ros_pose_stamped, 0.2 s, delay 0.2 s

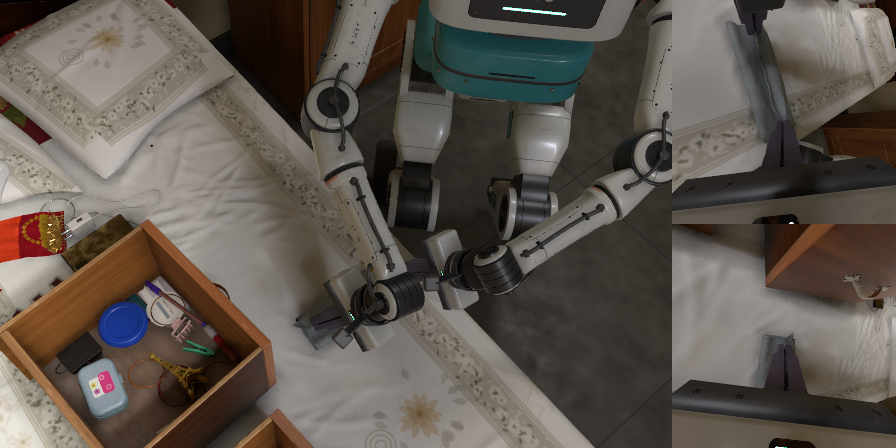R 550 -288 45, -17 -47 -87, -66 -60 45, 2. L 428 -154 46, -35 -53 -77, -68 -43 60, 1. Camera 1082 -224 1256, -52 -4 -85, -12 99 2
right_pose: {position: {x: 0.5496, y: -0.2883, z: 0.0451}, orientation: {x: 0.893, y: -0.368, z: 0.012, w: 0.258}}
right_gripper: {position: 0.0023}
left_pose: {position: {x: 0.4278, y: -0.1538, z: 0.0458}, orientation: {x: 0.845, y: -0.416, z: -0.040, w: 0.334}}
left_gripper: {position: 0.0015}

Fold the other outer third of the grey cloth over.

right_pose: {position: {x: 0.5582, y: -0.2796, z: 0.0277}, orientation: {x: 0.888, y: -0.367, z: 0.052, w: 0.274}}
right_gripper: {position: 0.0000}
left_pose: {position: {x: 0.4364, y: -0.1413, z: 0.0283}, orientation: {x: 0.827, y: -0.393, z: -0.028, w: 0.402}}
left_gripper: {position: 0.0000}
